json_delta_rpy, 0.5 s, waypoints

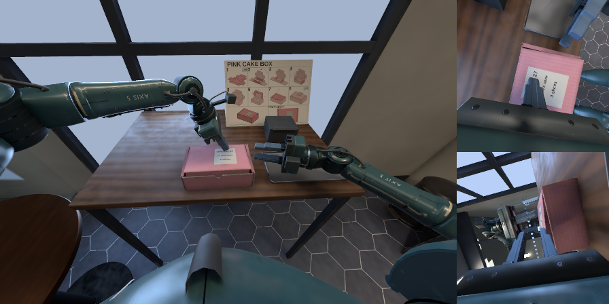R 448 -137 951, 35 94 -7, -4 -6 -100, 29. L 499 -38 939, 2 -42 -91, -100 3 -3, 0. Base. Head -6 42. Camera 113 -9 1261, 74 -8 -67, -11 -99 0

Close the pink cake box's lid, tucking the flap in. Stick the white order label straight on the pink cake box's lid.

{"right": {"position": {"x": 22.3, "y": -56.4, "z": 24.5}, "rotation": {"roll": 0.1, "pitch": 0.0, "yaw": 0.1}, "grip": 0.36}, "left": {"position": {"x": -45.5, "y": 1.1, "z": 5.6}, "grip": 0.17}, "base": {"forward": -0.1, "left": 0.3, "turn_left": 0.0}}
